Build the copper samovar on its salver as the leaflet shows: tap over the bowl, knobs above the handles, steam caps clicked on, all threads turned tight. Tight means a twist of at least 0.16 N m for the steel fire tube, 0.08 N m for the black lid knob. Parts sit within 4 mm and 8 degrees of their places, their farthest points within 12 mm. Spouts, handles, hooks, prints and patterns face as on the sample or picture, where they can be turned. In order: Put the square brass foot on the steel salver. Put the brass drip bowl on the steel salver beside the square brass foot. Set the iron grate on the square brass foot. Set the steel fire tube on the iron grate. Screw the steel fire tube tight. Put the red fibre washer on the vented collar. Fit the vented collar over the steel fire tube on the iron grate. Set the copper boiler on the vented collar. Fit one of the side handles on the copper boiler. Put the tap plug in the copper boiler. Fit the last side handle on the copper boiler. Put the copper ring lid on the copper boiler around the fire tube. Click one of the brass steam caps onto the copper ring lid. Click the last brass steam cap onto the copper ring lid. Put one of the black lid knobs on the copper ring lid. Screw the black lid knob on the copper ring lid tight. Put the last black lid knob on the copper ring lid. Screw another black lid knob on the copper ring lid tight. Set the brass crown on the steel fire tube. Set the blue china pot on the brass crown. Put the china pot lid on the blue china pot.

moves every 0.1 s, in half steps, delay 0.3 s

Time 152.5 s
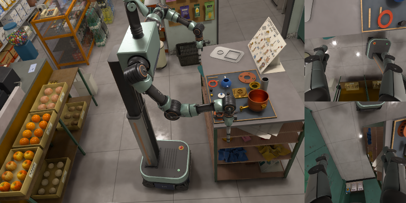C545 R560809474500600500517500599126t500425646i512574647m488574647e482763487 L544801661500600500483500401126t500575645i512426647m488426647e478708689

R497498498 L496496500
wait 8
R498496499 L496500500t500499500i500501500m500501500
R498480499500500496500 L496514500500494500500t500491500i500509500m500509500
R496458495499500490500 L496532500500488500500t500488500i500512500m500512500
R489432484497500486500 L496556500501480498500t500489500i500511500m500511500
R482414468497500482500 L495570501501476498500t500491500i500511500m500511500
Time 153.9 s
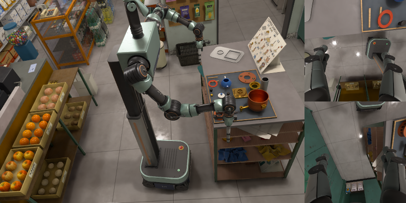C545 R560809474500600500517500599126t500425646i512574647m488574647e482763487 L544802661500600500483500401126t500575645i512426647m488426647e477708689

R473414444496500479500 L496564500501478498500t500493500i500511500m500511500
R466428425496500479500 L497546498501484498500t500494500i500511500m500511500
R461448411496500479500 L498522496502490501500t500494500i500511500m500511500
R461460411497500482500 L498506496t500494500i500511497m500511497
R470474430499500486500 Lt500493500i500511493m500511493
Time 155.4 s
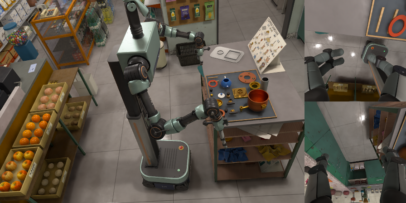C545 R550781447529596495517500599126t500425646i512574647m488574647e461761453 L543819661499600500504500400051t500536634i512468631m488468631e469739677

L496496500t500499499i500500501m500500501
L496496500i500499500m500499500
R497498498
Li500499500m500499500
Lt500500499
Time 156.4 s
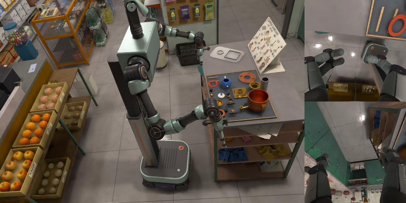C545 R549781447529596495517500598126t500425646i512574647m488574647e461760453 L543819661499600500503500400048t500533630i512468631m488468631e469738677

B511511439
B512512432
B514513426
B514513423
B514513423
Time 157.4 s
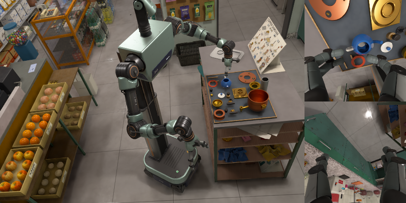C545 R508781416524596484557500582126t500425646i512574647m488574647e430760459 L592819614499600500462500408048t500533629i512468631m488468631e530738659

B505505469
L496496502 B503503483
hold
hold
hold
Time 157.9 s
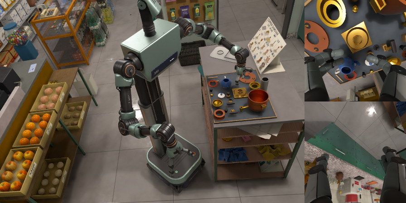C545 R487781409521596479571500570126t500425646i512574647m488574647e418760465 L606819587500600500445500416048t500533629i512468631m488468631e554738644

hold
hold
L499516497500494500500
L500536496500488500500
L500560496500482500500
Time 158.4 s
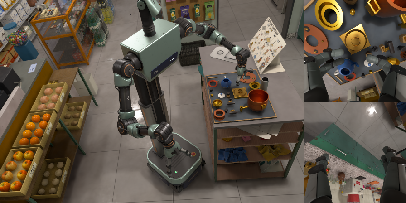C545 R485781409521596479572500570126t500425646i512574647m488574647e417760465 L606819586500600500444500417048t500533629i512468631m488468631e555738643

L500574496501478498500
L499564497501480498500
L498542499500486500500
L498522503500492500500
hold
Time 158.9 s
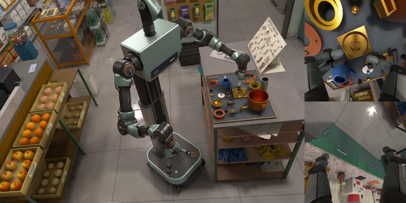C545 R485781409521596479572500570126t500425646i512574647m488574647e417760465 L607831585500600500455500411048t500533629i512468631m488468631e550749636

L499500502499498497500
hold
hold
L497498501
hold
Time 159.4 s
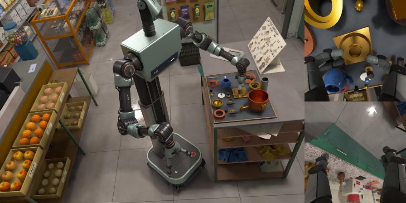C545 R485781409521596479572500570126t500425646i512574647m488574647e417760466 L607837585500600500462500408048t500533629i512468631m488468631e548753632

hold
L497510501
L497522501
L498528499
L498528499
L497522501500500500500
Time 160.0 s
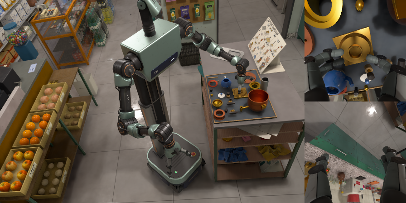C545 R485781409521596479572500570126t500425646i512574647m488574647e417760466 L607839585500600500462500408048t500533629i512468631m488468631e547754632

L497514501
L497506501
hold
hold
hold
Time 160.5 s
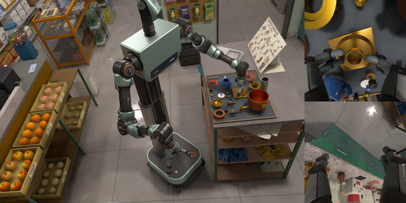C545 R485781409521596479572500570126t500425646i512574647m488574647e417760465 L607844585500600500462500408047t500533629i512468630m488468630e546757628

Lt500497501i500504501m500504501
Lt500496501i500505501m500505501
Lt500495501
Lt500494500i500505500m500505500
Li500505500m500505500
Li500505500
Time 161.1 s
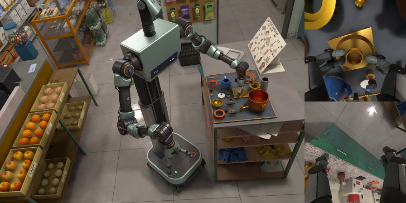C545 R485781409521596479572500570126t500425646i512574647m488574647e417760466 L607844585500600500462500408043t500531629i512471630m488471630e546757627

Lt500503500i500500501m500500501
Lt500497498i500503499m500503499
Lt500491496i500507497m500508497
Lt500486494i500510496m500511496
Lt500488495
Lt500487495i500511497m500512497
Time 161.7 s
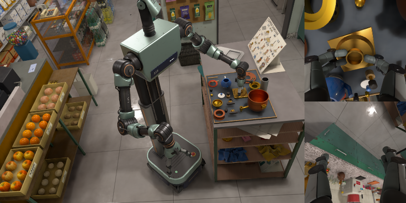C545 R485781409521596479572500570126t500425646i512574647m488574647e417760466 L607844585500600500462500408035t500527629i512476630m488475630e546757627

Li500512496
Lm500512496
hold
L496500502
L496488502
L496470502
L500448504500494500500
L502432513502488501500
L507422535502480504500
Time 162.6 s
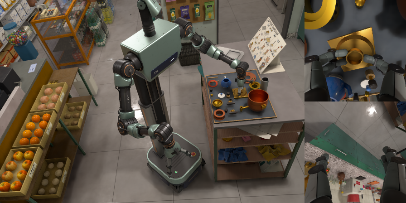C545 R485781409521596479572500570126t500425646i512574647m488574647e417761466 L607844585500600500462500408032t500525629i512476630m488476630e546757628

L514424558502472504500
L518438579502468504500
L517462592501468503500
L513486599501468503500
L505500599502466501500
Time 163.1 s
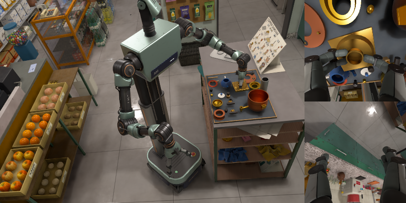C545 R485781409521596479572500570126t500425646i512574647m488574647e417760465 L608829592498600502475501403032t500525629i512477630m488476630e552744640

L498510599503468499500
L495516600503470499500
L494518599503470499500
L493520601501468498500
L490518601501470498500
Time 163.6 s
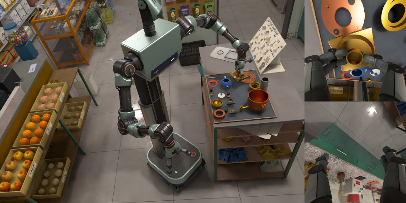C545 R485781409520596479572500570126t500425646i512574647m488574647e417760465 L611826617496600502505502400032t500525629i512477630m488476630e560720651

L487516602501470498500
L486510597501470498500
L486508592501472498500
L490504571499478497500
L489502549501486498500
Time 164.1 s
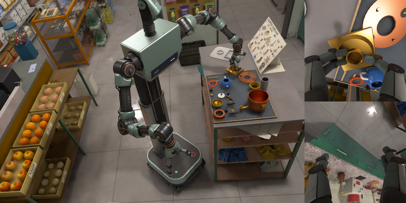C545 R485781409521596479572500570126t500425646i512574647m488574647e417760465 L609833643496600501532502405032t500525629i512477630m488476630e559715654

L493496524501492498500
L496494507
hold
hold
hold
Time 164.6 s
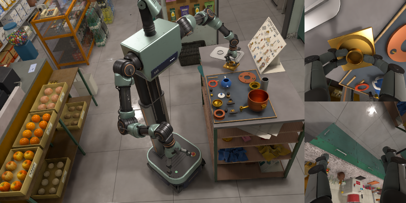C545 R485781409521596479572500570126t500425646i512574647m488574647e417760465 L607835660498600500548501413032t500525629i512477630m488476630e556717655

hold
L497494498
L495494497
hold
hold
hold
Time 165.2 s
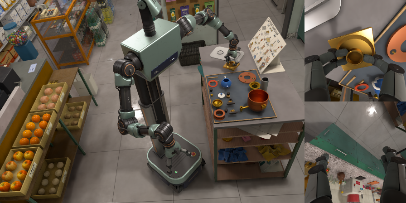C545 R485781409521596479572500570126t500425646i512574647m488574647e417760465 L607835660498600500549501413032t500525629i512477630m488476630e556716655

B497502499
B490509495
B480519489
B470529484
B462535481
B456541478
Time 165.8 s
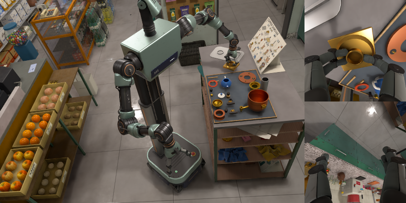C545 R485782410520596479572500569126t500425646i512574647m488574647e417760468 L607835660498600501548502412032t500525629i512477630m488476630e556716657

B454543477
B454543477
B459538479
Lm500513494 B466532482
B474525486
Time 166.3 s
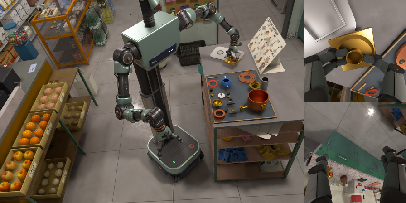C545 R473781437519596477577500564126t500425646i512574647m488574647e409760498 L613835678498600500542501409032t500525629i512477630m488476630e563716677

B484515491
B493506496
L497492493
hold
hold
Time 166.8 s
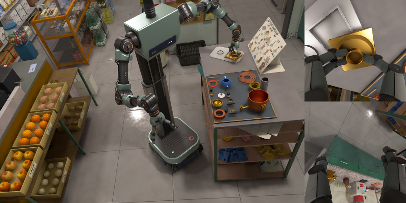C545 R466781460518595476581500559126t500425646i512574647m488574647e406760524 L620835692498600500536501407032t500525629i512477630m488476630e569716693

hold
hold
hold
hold
hold
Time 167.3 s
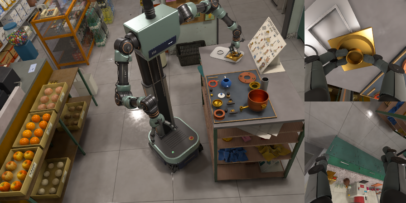C545 R465782458517596477581500559126t500425646i512574647m488574647e406760524 L620835690498600501536502407032t500525629i512477630m488476630e569716693

hold
L497492501
L499496518500494500500
L499500537501488498500
L500506561499480497500
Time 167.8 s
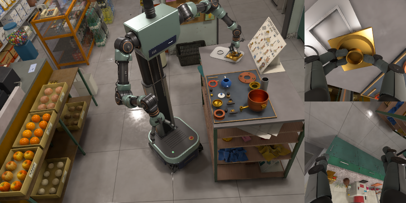C545 R466781459517596476581500559126t500425646i512574647m488574647e406760524 L620835691498600501536501407032t500525629i512477630m488476630e569716694

L501508575500476496500
L498510564500478496500
L496510545499482497500
L496506521
L497500510500496500500
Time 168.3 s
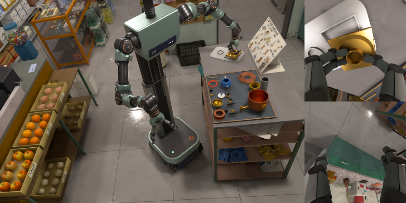C545 R466781459517596476581500559126t500425646i512574647m488574647e406760524 L621837700499600500546501411032t500525629i512477630m488476630e566721694

hold
hold
hold
hold
hold
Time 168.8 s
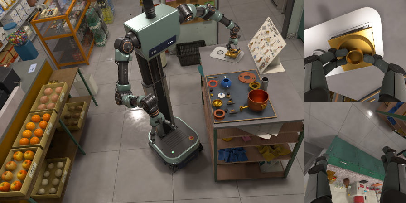C545 R466781459517596476581500559126t500425646i512574647m488574647e406760524 L620840708500600500555500417032t500525629i512477630m488476630e564727693

L499492502
hold
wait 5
L497502501501498498500
L496512500
L496514500
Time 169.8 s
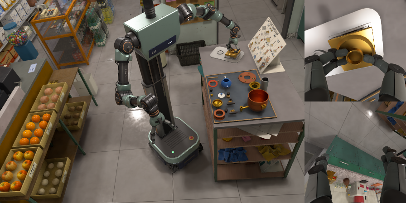C545 R466781459517596476581500559126t500425646i512574647m488574647e406760524 L621839709500600500555500417032t500525629i512477630m488476630e564727693

L496512500
L498508499
L497506501
L497502501
hold
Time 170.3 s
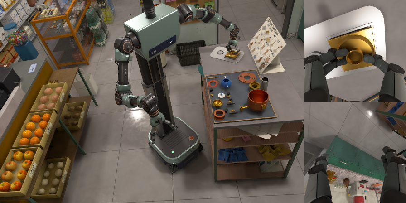C545 R466781459517596476581500559126t500425646i512574647m488574647e406760524 L620843709500600500556500417032t500525629i512477630m488476630e563732690

hold
L497498501t500490497i500509496m500510496
Lt500497499i500503499m500504499
L496496500t500501500i500499500m500499500
Lt500502500i500498500m500498500
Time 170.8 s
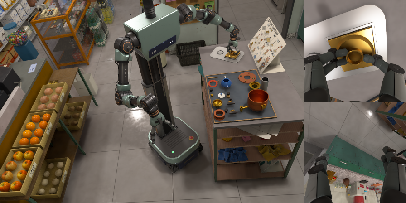C545 R466781459517596476581500559126t500425646i512574647m488574647e406760524 L620845709500600501556500417032t500525629i512477630m488476630e563734689

Lt500503500i500496500m500496500
Lt500504500i500496500m500495500
Lt500507501i500493500m500494500
Lt500504500i500495500
hold
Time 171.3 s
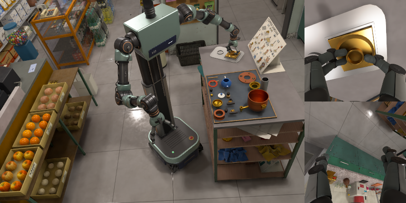C545 R466781459517596476581500559126t500425646i512574647m488574647e406760524 L620845708500600500556500417036t500528630i512475631m488474631e563734689

L499494502
L499478502
L499464502
L499456502
L496458500
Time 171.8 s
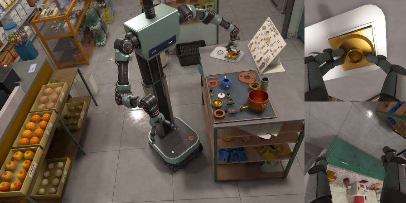C545 R465781459517596476581500559126t500425646i512574647m488574647e406761524 L620844708500600500556500417047t500533630i512469631m488469631e563734689

L497474498
hold
hold
hold
hold
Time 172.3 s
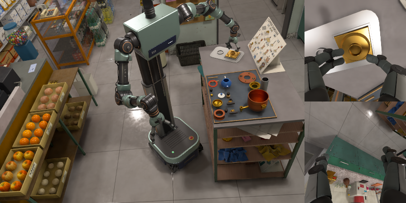C545 R465781459517596476581500559126t500425646i512574647m488574647e406760524 L620836708501600501556500417047t500533630i512469631m488468631e565721695

hold
Lt500504503i500496503m500496503
Lt500521509i500478510m500478510
Lt500547506i500452508m500452508
Lt500557496i500443499m500443499
Lt500546489i500453490m500453490
Lt500526489
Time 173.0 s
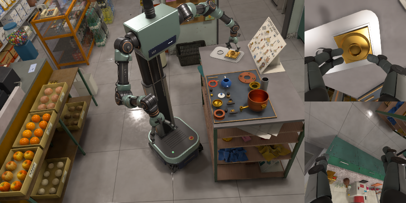C545 R465781459517596476581500559126t500425646i512574647m488574647e406760524 L620836708500600500556500417058t500538633i512463635m488463635e565721695

Lt500513492i500486492m500486492
hold
Lt500501500i500499499m500499499
L491494492501500503500t500490509i500513508m500513508
L481492477500502504500t500489510
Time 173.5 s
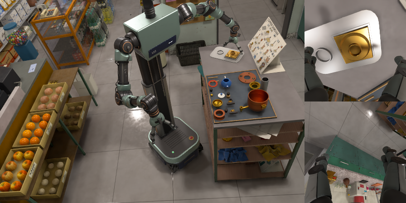C545 R465781459517596476581500559126t500425646i512574647m488574647e406760524 L620836708500600500556500417126t500599628i512401631m488401631e565721695

L470494449500506507500t500488510i500512508m500512508
L459496421501508510500t500488509i500510507m500510507
L457500401500510512500t500488508i500513508m500513508
L460504389498512511500t500487508i500514508m500513508
L464502382498512508500t500488505i500513506m500513506
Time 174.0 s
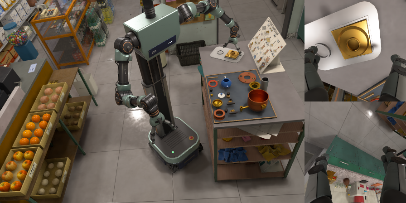C545 R465781459517596476581500559126t500425646i512574647m488574647e406760524 L617835703497600501554502416126t500591635i512410637m488410637e567717695

L466496383498512508500t500490503i500512503m500512503
L463488384498514508500t500493501i500510501m500511501
L461482387497512505500i500512500m500513500
L458476388495512504500t500497500i500512500m500512500
L456472391495512504500t500493500i500512500m500512500
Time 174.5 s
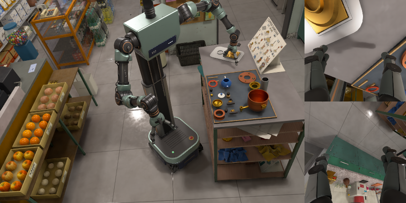C545 R465781459517596476581500559126t500425646i512574647m488574647e406761524 L608836674489599501545506411126t500573645i512428646m488428646e571714693

L454468390495512504500t500490500i500512500m500512500
L455468393495512504500t500490500i500505500m500505500
L454472395495512504500t500491499i500505500m500505500
L452476394495510504500t500492499i500503500
L449480392496510502500t500494500i500501500m500501500
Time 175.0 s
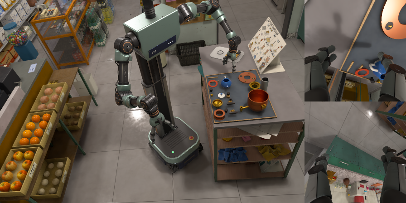C545 R465781459517596476581500559126t500425646i512574647m488574647e406760524 L597830644485599499534505406100t500563646i512446647m488446647e571718691

L445486390498508503500t500496501i500507500m500507500
L444494389499506502500t500499500i500501500m500501500
L445500394499506502500t500498500i500503500m500503500
L443506393497506501500t500487499i500508500m500508500
L443512393497506501500t500498500i500498500m500498500
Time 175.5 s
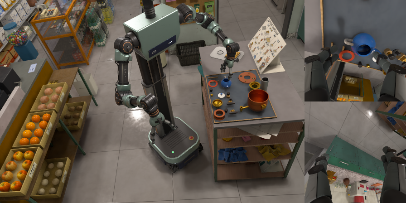C545 R465781459517596476581500559126t500425646i512574647m488574647e406760524 L585824615481598498525503403084t500552646i512451647m488451647e559744683

L445516394499506502500i500497500m500497500
L447520395499506502500
L449522399497504501500
L452526405497504501500
L462524423498504499500
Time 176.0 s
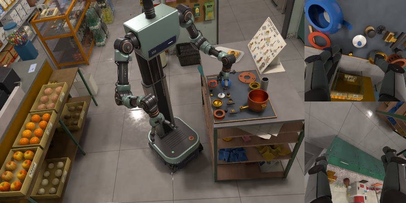C545 R465781459517596476581500559126t500425646i512574647m488574647e406761524 L572827586480598498520502402076t500547646i512454647m488454647e539769654

L474520447498504499500
L484512472
L492506490
hold
L501500503
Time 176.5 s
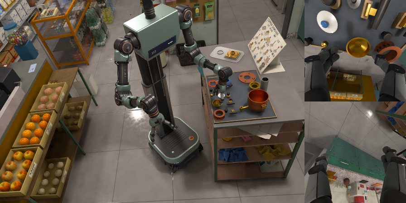C545 R465782458518596477581500559126t500425646i512574647m488574647e406760524 L561833563479598497515501401080t500549646i512452647m488452647e526773629

hold
hold
hold
hold
hold
L502500504
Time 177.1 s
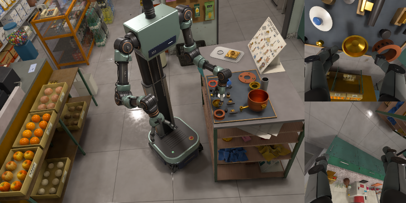C545 R465781459518596476581500559126t500425646i512574647m488574647e406760524 L560834561480598497515500401080t500549646i512452647m488452647e525773627

hold
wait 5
L498516503
L500532504
L501536503
L501530503
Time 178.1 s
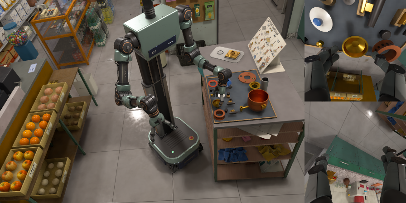C545 R465781459518596476581500559126t500425646i512574647m488574647e406760524 L561834562480598497515500401080t500549646i512452647m488452647e525773628

L499518502
L499506502
hold
hold
Lt500494500i500505500m500505500
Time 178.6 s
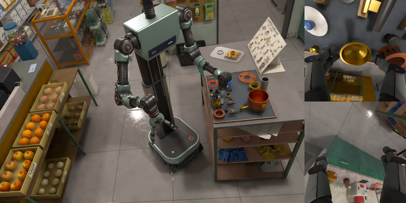C545 R465781459518596476581500559126t500425646i512574647m488574647e406760524 L561842562479598497515500401080t500549646i512452647m488452647e526773627

hold
Lt500495500i500505500m500505500
Li500505500m500505500
Lt500499500i500505500m500505500
Lt500496500i500505500m500505500
Li500505500m500505500
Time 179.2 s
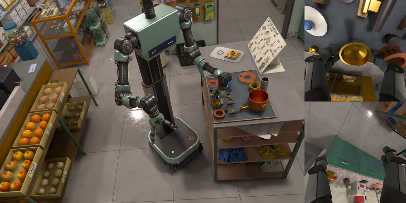C545 R465781459518596476581500559126t500425646i512574647m488574647e406760524 L561842562480598497515500401071t500544646i512456647m488456647e526773627

Lt500501500i500505500m500501500
Lt500499500i500501500m500501500
Lt500494500i500503500m500504500
Lt500489499i500505499m500507499
Lt500488498i500507499m500508499
Li500508499m500509499
Li500509499
hold
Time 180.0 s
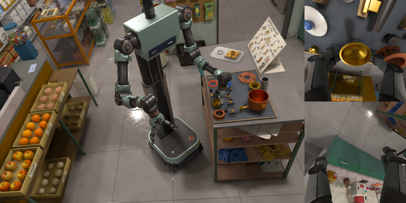C545 R465781459518596476581500559126t500425646i512574647m488574647e406760524 L561842562480598497515500401064t500542646i512462647m488461647e526773627

hold
L500480504
L500462512499502502500
L503450534499504502500
L506446564500506500500
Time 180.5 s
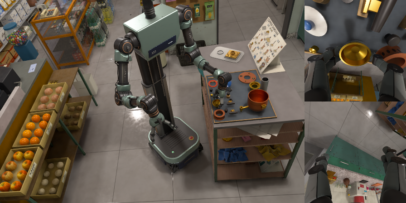C545 R465781459518596476581500559126t500425646i512574647m488574647e406760524 L561842562479598497515500401063t500541645i512462647m488461647e526773627

L509456597502508501500
L513470618501510503500
L515482626501510503500
L515486626501508503500
L515492626501508503500
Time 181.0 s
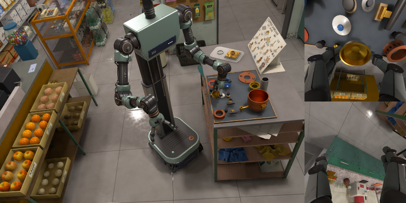C545 R465782458518596477581500559126t500425646i512574647m488574647e406760524 L562830577479598498510501401063t500541645i512462647m488461647e527773640

L517494623500508504500
L521498623500510504500
L526504623501510503500
L532510620501508503500
L537514621501508503500
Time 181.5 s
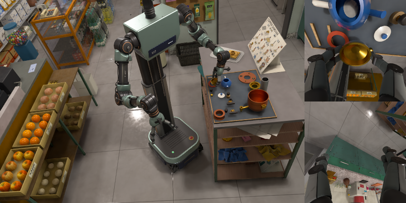C545 R465781459518596476581500559126t500425646i512574647m488574647e406760524 L566828610476597500502501400063t500541645i512462647m488461647e541759676

L542516616501508503500
L543518618501510503500
L544518613501510503500
L543518615501510503500
L542518616501508503500
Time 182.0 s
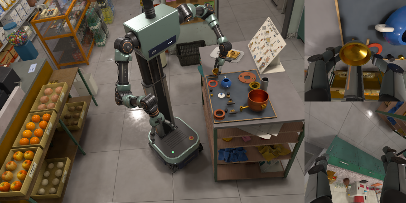C545 R465781459518596476581500559126t500425646i512574647m488574647e406760524 L575832641474596502494501400063t500541645i512462647m488461647e561727695

L538514614499508502500
L537508616500510500500
L536502618500510500500
L534496621500510500500
L530492621499510497500
